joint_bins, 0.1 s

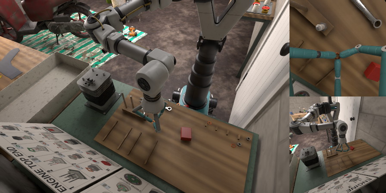R joints 74 49 -82 119 75 -90 -24, 524 -177 35, 0 0 -100, -6 100 0, 10, tips 0 -11 166, 10 6 167, -10 6 167. Torso joints 316. Base. Camera 846 -63 662, -57 -25 -78, -32 94 -7

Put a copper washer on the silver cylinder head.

131 133 131 131 133 125 125 0 128 128 128 128 128 128 128 128 128 128 128 128 128
